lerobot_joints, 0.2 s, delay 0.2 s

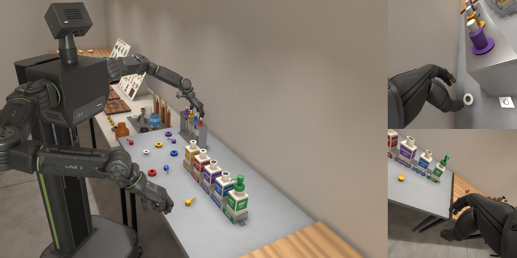R joints 87 60 -98 91 87 -43 3, 587 -279 199, 0 0 -100, 87 49 0, 44, tips 12 11 105, 20 68 105, 5 68 105, -8 33 55, -18 32 50. L joints 120 102 -146 70 132 -39 -65, 346 640 86, 1 -1 -100, -99 16 -1, 43, tips 12 -12 104, 20 -67 105, 5 -67 105, -8 -34 56, -18 -33 50. Torso joints 760. Base. Camera 933 -873 829, -33 83 -45, 92 39 4
{"right_j1.pos": 87.3, "right_j2.pos": 60.3, "right_j3.pos": -97.6, "right_j4.pos": 91.4, "right_j5.pos": 86.8, "right_j6.pos": -43.1, "right_j7.pos": 2.7, "right_grip.pos": 55, "right_thumb_x.pos": 12.4, "right_thumb_y.pos": 11.0, "right_thumb_z.pos": 104.8, "right_index_x.pos": 19.9, "right_index_y.pos": 67.6, "right_index_z.pos": 105.2, "right_middle_x.pos": 5.3, "right_middle_y.pos": 68.1, "right_middle_z.pos": 105.0, "right_ring_x.pos": -8.2, "right_ring_y.pos": 33.4, "right_ring_z.pos": 55.1, "right_little_x.pos": -17.9, "right_little_y.pos": 32.5, "right_little_z.pos": 49.6, "left_j1.pos": 120.1, "left_j2.pos": 102.2, "left_j3.pos": -146.4, "left_j4.pos": 69.9, "left_j5.pos": 132.4, "left_j6.pos": -38.8, "left_j7.pos": -64.6, "left_grip.pos": 53, "left_thumb_x.pos": 12.2, "left_thumb_y.pos": -12.2, "left_thumb_z.pos": 104.2, "left_index_x.pos": 19.6, "left_index_y.pos": -67.4, "left_index_z.pos": 105.1, "left_middle_x.pos": 5.4, "left_middle_y.pos": -67.4, "left_middle_z.pos": 104.8, "left_ring_x.pos": -8.2, "left_ring_y.pos": -33.9, "left_ring_z.pos": 55.8, "left_little_x.pos": -17.7, "left_little_y.pos": -32.9, "left_little_z.pos": 49.6, "t1.pos": 759.7, "forward.pos": 0.0, "left.pos": 0.0, "turn_left.pos": 0.0}

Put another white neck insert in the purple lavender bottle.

{"right_j1.pos": 87.4, "right_j2.pos": 60.5, "right_j3.pos": -97.5, "right_j4.pos": 91.6, "right_j5.pos": 86.8, "right_j6.pos": -43.3, "right_j7.pos": 2.8, "right_grip.pos": 55, "right_thumb_x.pos": 12.5, "right_thumb_y.pos": 10.7, "right_thumb_z.pos": 104.8, "right_index_x.pos": 19.9, "right_index_y.pos": 67.8, "right_index_z.pos": 105.2, "right_middle_x.pos": 5.3, "right_middle_y.pos": 68.2, "right_middle_z.pos": 105.0, "right_ring_x.pos": -8.2, "right_ring_y.pos": 33.3, "right_ring_z.pos": 55.1, "right_little_x.pos": -17.7, "right_little_y.pos": 32.3, "right_little_z.pos": 49.4, "left_j1.pos": 105.0, "left_j2.pos": 94.5, "left_j3.pos": -146.4, "left_j4.pos": 67.0, "left_j5.pos": 157.4, "left_j6.pos": -32.2, "left_j7.pos": -80.0, "left_grip.pos": 53, "left_thumb_x.pos": 12.3, "left_thumb_y.pos": -11.9, "left_thumb_z.pos": 104.3, "left_index_x.pos": 19.6, "left_index_y.pos": -67.5, "left_index_z.pos": 105.0, "left_middle_x.pos": 5.3, "left_middle_y.pos": -67.5, "left_middle_z.pos": 104.8, "left_ring_x.pos": -8.2, "left_ring_y.pos": -34.0, "left_ring_z.pos": 55.9, "left_little_x.pos": -17.5, "left_little_y.pos": -32.9, "left_little_z.pos": 49.4, "t1.pos": 758.2, "forward.pos": 0.0, "left.pos": 0.1, "turn_left.pos": 0.0}
